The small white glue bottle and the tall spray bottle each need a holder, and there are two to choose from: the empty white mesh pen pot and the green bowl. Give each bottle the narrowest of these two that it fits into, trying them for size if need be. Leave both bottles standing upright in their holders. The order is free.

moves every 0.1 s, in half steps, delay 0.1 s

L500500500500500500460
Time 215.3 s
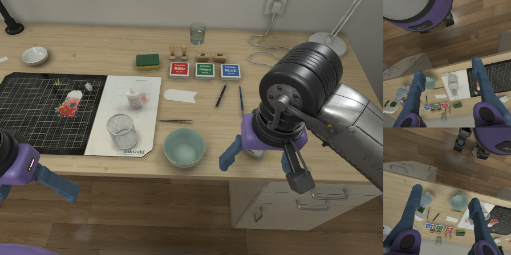C557 R529605303500600500400500502100e584572250 L436603288500600500400500502100e359562268

L502504510502502499460
L501510525504504499460
L503518546507506497460
L507524566511510496463e503514523
L508530581514512497500e506516526
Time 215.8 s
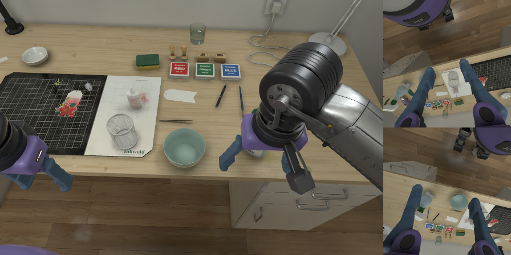C557 R529605303500600500400500502100e584572250 L436606295502600504400502506049e359564271

L509532587516512496500e505520530
L509534593517514495500e504524533
L510534595517514495500e504524533
L510536595517514493500e506526532
L510534595517514493500e505528530
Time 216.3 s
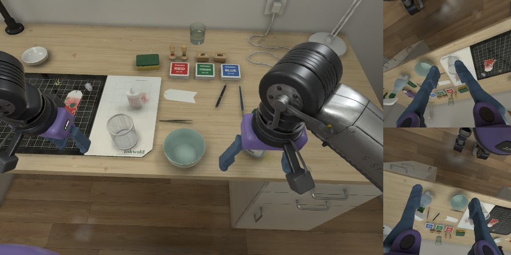C557 R529605303500600500400500502100e584572249 L439615320507598518402504519034e361569279

L510534595517516495500e508528531
L509534593517516495500e508528531
L509536593517514495500e508532531
L511536594517514493500e510534530
L511536594517514493500e512534532
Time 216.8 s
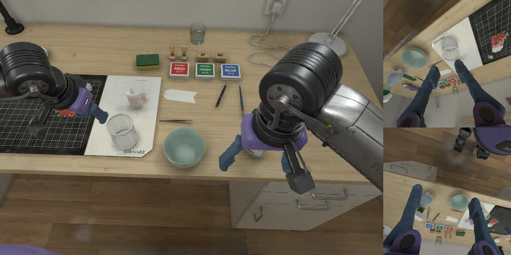C557 R529605303500600500400500502100e584572250 L441625346515594530406504533034e363578288

L511538593517514495500e512536532
L511538593517514495500e514538531
L511538593519514493500e516540530
L513540592519514493500
L514542589517514493500
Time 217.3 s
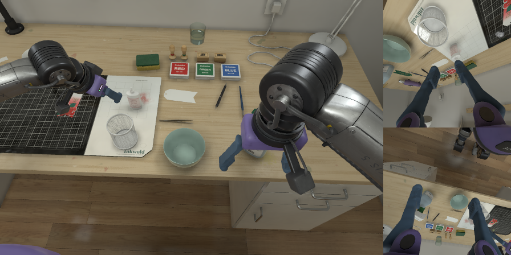C557 R529605303500600500400500502100e584572249 L444637375525587543412502548034e369591299

L515542580516512496500
L513540570511508496500
L512534551507506497500
L509528533
L507516517
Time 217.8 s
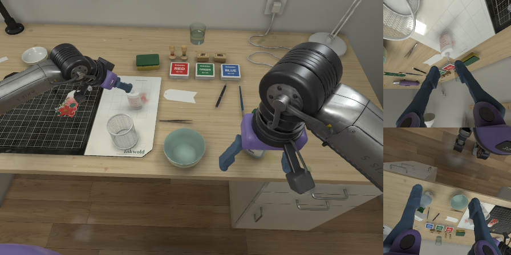C557 R529605303500600500400500502100e584572250 L446647391531582547416500555034e375600305

hold
hold
hold
hold
L506514509
L508530516
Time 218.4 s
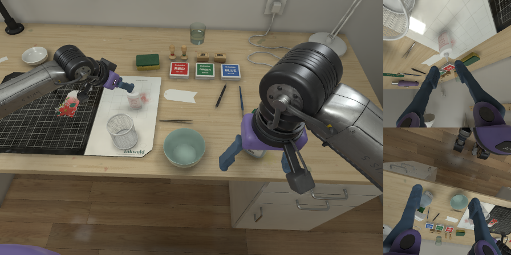C557 R529605303500600500400500502100e584572250 L447648392531582548416500554034e376602306

L513542521
L513544521
L513536516
L507524512
L505516507
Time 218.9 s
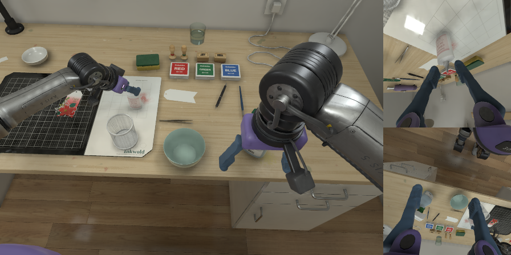C557 R529605303500600500400500502100e584572250 L450658397531582548416500554034e382608309

L501508504
hold
hold
L500500500500500500466
hold
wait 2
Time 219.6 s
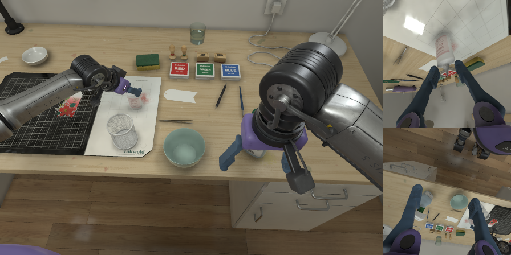C557 R529605303500600500400500502100e584572250 L450660398531582548416500554034e383610309

hold
hold
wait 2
L500490500
L499476498
L500458494
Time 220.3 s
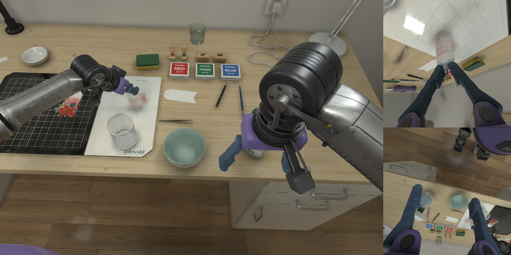C557 R529605303500600500400500502100e584572250 L450659398531582548416500554011e383610309

L499444487
L497432475e483456485
L493424460e472446479
L492426443
L492434430
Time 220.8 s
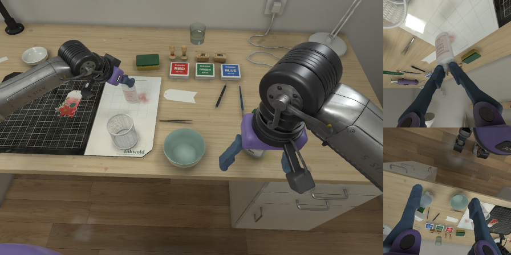C557 R529605303500600500400500502100e584572250 L450643392531582548416500554011e379600306

L491446418
L489458412
L489476418
L491492428e463476472
L495504448
